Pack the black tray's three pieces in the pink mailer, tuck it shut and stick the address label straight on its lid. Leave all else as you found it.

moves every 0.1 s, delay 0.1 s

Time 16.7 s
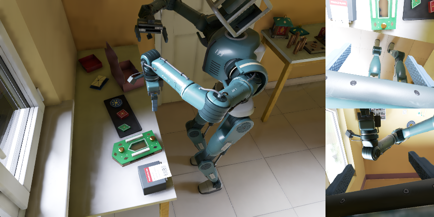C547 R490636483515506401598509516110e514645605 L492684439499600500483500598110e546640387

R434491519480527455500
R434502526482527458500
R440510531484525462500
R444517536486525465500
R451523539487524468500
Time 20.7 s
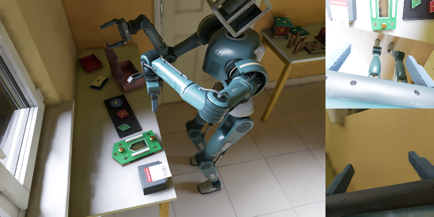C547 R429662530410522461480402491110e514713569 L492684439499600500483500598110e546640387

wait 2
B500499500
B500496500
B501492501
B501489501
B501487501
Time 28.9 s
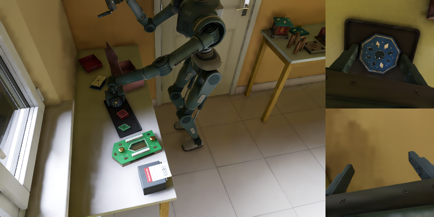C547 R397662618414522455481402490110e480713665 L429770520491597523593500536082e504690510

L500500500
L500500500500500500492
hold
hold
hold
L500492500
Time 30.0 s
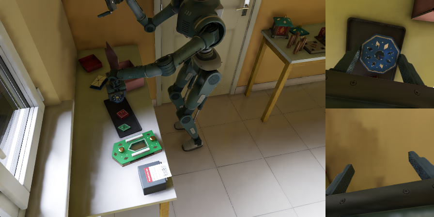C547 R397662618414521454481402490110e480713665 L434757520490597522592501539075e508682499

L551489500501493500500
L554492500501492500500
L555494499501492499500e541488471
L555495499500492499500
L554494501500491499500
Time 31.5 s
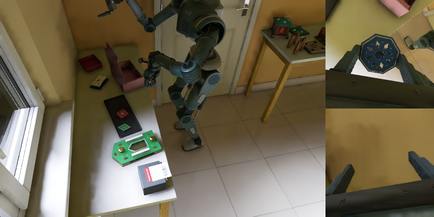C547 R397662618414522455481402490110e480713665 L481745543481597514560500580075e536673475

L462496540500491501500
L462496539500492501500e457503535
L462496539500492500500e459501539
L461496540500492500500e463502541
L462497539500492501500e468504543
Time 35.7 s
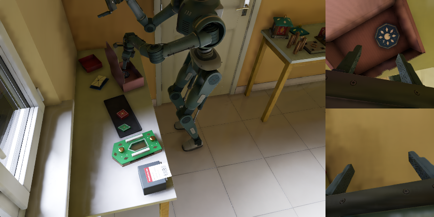C547 R397662618414521454481402490110e480713665 L441744583476597504518500598070e496679519

L525505450500489499500e524497455
L524505451500489499500e526499459
L522505450500489499500e529499461
L519505449500490500500e530498465
L515505447499489500500
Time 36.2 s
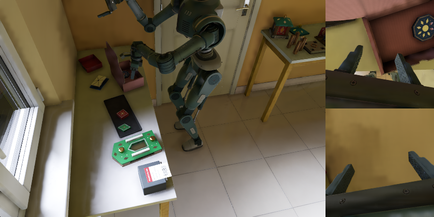C547 R397662618414521454481402490110e480713665 L455745557476597500498500600066e509677496

L511504447500489500500
L506503446500489500500
L502503446500489499500
L497503446499489499500e522494485
L493503446499490500500e519494488
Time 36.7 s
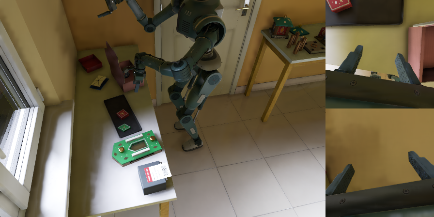C547 R397662618414521454481402490110e479713665 L460747527476597495478500598066e527676481

L490503446500490500500e515496491
L488503447500489500500e511498494
L486502447499489500500e506499497
L485502447499490500500e502499499
L486502448500490500500
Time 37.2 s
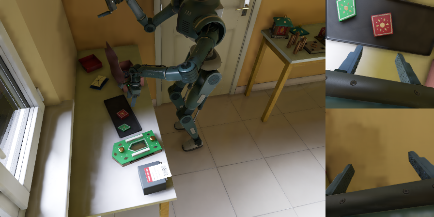C547 R397662618414522455481402490110e480713665 L455748498478597490459500591066e534674476

L486502449500490500500
L487507454500491500500
L490512462499493501500
L494515476499495501500
L497515491
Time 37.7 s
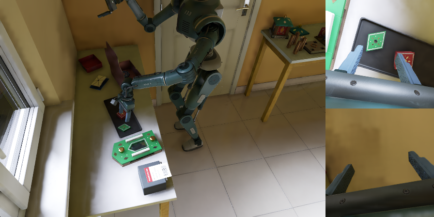C547 R397662618414522455481402490110e480713665 L449752471480597487444500583066e531677478

L499510499
hold
hold
hold
L500505500500500500493
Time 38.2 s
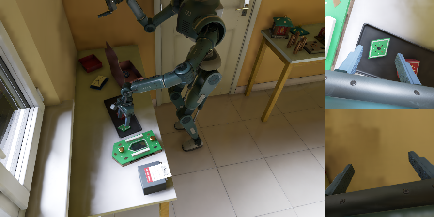C547 R397662618414521455481402490110e480713665 L448756469480597486442500582066e530679479

L499511499
L499519499
L498523499500501500500
L499523499
L499518500e494506506
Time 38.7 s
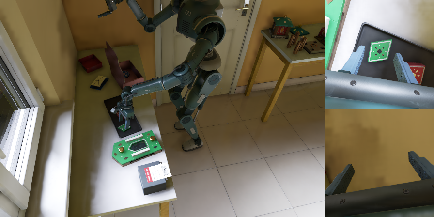C547 R397662618414522455481402490110e480713665 L448764469480597486443500582059e528683482

L500515500
L500510500
L501506500
L500502500
hold
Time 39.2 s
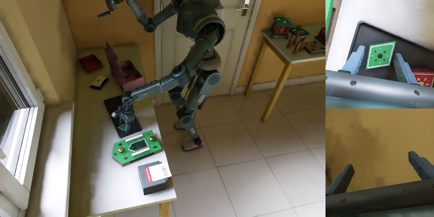C547 R397662618414522455481402490110e480713665 L447771469480597486443500582059e526686484

L500500500500500500492
L500500500
L500500500500500500492
L500500500500500500492
L500500500500500500492
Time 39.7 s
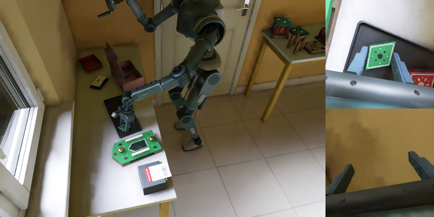C547 R397662618414522455481402490110e480713665 L447771469480597486443500582047e526686484

hold
hold
L500500500500500500492
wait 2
L500492500
L500482502
L502471508
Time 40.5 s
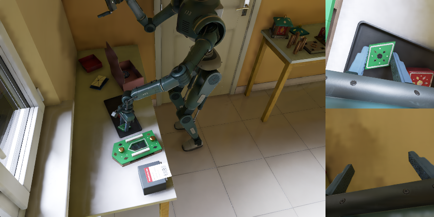C547 R397662618414522455481402490110e480713665 L447768469480597486443500582044e526685483

L506465516500501500500
L511470530500502499500
L516480543500502499500e510486491
L518489549500503500500
L518493551501503500500
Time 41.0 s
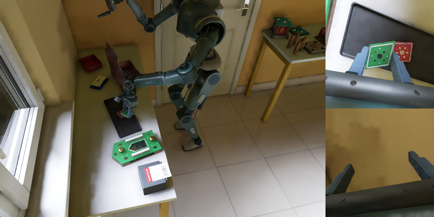C547 R397662618414521455481402490110e480713665 L452754484480597486446501584044e532677478

L518495552501503499500
L517495552500503499500
L514495553500503500500
L511494554501503500500e484500509
L507493553500503499500e478501513
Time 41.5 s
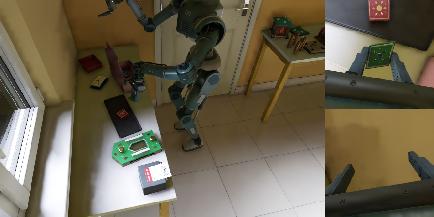C547 R397662618414522455481402490110e480713665 L461751513479597488450500587044e532677478

L503493554500503499500e474503517
L498493555500503500500e470504522
L494492553500503500500e468502526
L491492553501504500500e467503531
L487492553501504500500e467503535
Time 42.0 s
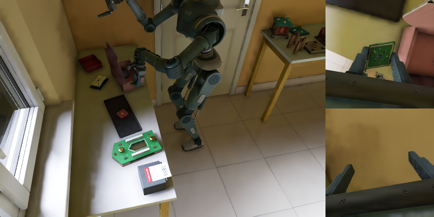C547 R397662618414522455481402490110e480713665 L460747543479597489455501589044e517678488

L484492553500503500500e468501538
L483492552500503501500e470500541
L484497549500503501500e475502541
L485504544501502500500
L489518532501502500500
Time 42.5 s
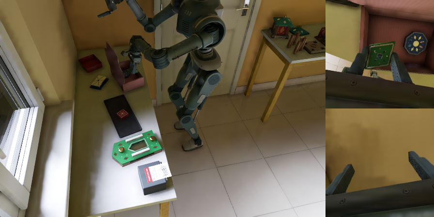C547 R397662618414522455481402490110e480713665 L451744571478597490461501592044e500679509

L494531519
L498540509
L500543503
L500537500e503516507
L500529500e502511506
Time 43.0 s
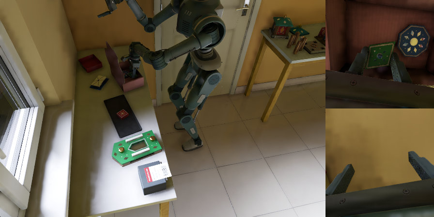C547 R397662618414522455481402490110e480713665 L449763578478597491462500592044e498689521

L500521499
L501514499
L500507500
L500502500500500500511
hold
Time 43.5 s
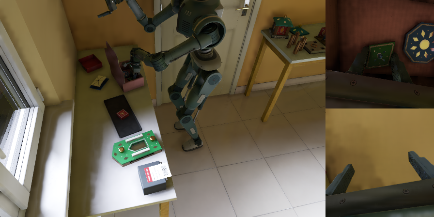C547 R397662618414521455481402490110e479713665 L449771578478597491462500592044e499693523

hold
L500500500
hold
hold
L500492500
L500482500
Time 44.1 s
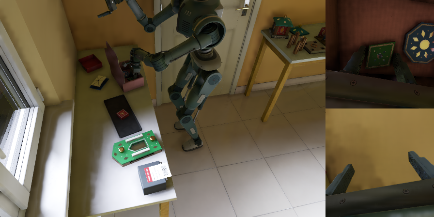C547 R397662618414522455481402490110e479713665 L449771578478597491462500592055e499693523

L500469500
L500458499e495477491
L501451494
L504453486500498500518
L508465472500496500500
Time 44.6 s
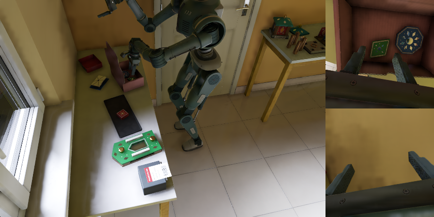C547 R397662619414521455481402490110e480713665 L449750576478597491462500592057e497684518

L510478461499495499500
L512487453499495499500e519488462
L513494450500494500500e524490460
L514497449500493500500
L513498449500494500500
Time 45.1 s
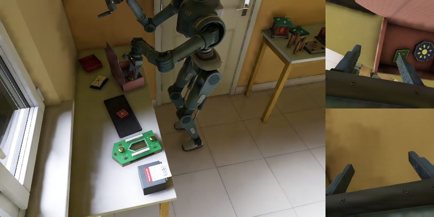C547 R397662618414521454481402490110e480713665 L456741553478597489453500588073e506677499

L509498448500494500500
L505500448500493499500
L498503448500493499500e524495480
L491506450500493500500e518495486
L483508451499493500500
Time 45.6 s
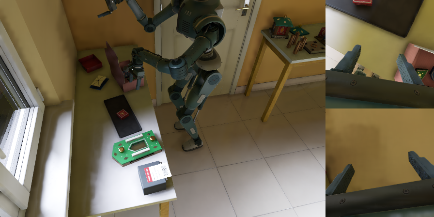C547 R397662618414521455481402490110e480713665 L458741525481597486442500581073e522675483

L478509453499494500500
L474511455500494500500
L472512459500494501500
L474516464499494501500
L479519470499495500500
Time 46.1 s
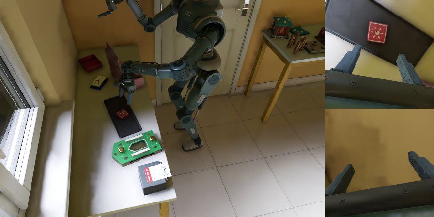C547 R397662618414522455481402490110e480713665 L446747500482597484433500574073e524676482

L488519483
L494516494
L498509500
hold
L500500500
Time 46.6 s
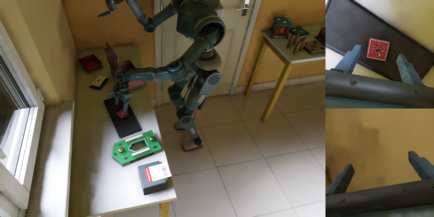C547 R397662618414522455481402490110e479713665 L441754494483597483430500572073e521680486

hold
L500501500500500500493
L501506500
L501513500e499502502
L501520499501499501500
L500523500
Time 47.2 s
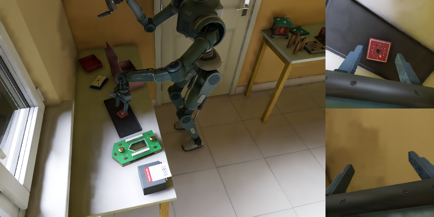C547 R397662618414522455481402490110e480713665 L442758493483597483430500572066e520681486

L501523500500500500500
L500520500
L500516500
L500513501
L500507500
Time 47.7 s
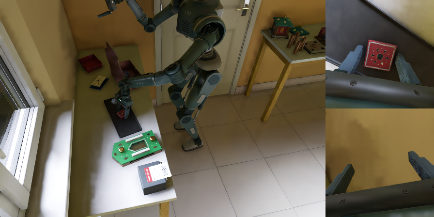C547 R397662618414522455481402490110e480713665 L442769493483597483430500571066e519686489

hold
hold
L500500500500500500492
hold
hold
L500500500500500500492
